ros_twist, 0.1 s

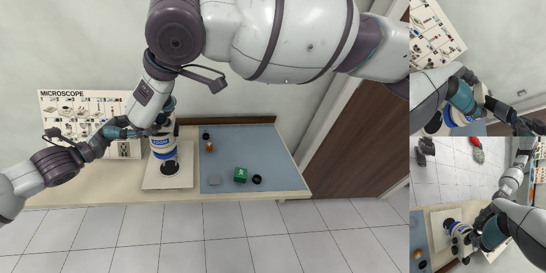R 610 93 1079, 67 -2 -74, -45 78 -43, 22, tips 21 36 153, 34 79 155, 9 78 153. L 684 166 997, 16 -99 0, -98 -16 14, 75, tips 21 -18 156, 32 -110 157, 9 -118 154. Base. Head -3 43. Camera 230 -4 1356, 73 -4 -68, -5 -100 0

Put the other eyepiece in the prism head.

right_twist: {linear: {x: 0.006, y: -0.001, z: -0.014}, angular: {x: 0.00, y: 0.00, z: 0.00}}
right_gripper: {position: 0.007}
right_thumb: {thumb_x: 0.000, thumb_y: 0.000, thumb_z: 0.000}
right_index: {index_x: 0.000, index_y: 0.000, index_z: 0.000}
right_middle: {middle_x: 0.000, middle_y: 0.000, middle_z: 0.000}
left_twist: {linear: {x: 0.000, y: 0.000, z: 0.000}, angular: {x: 0.00, y: 0.00, z: 0.00}}
left_gripper: {position: 0.060}
left_thumb: {thumb_x: 0.000, thumb_y: 0.000, thumb_z: 0.000}
left_index: {index_x: 0.000, index_y: 0.000, index_z: 0.000}
left_middle: {middle_x: 0.000, middle_y: 0.000, middle_z: 0.000}
cmd_vel: {linear: {x: 0.000, y: 0.000}, angular: {z: 0.00}}
head: {pan: 0.00, tilt: 0.00}
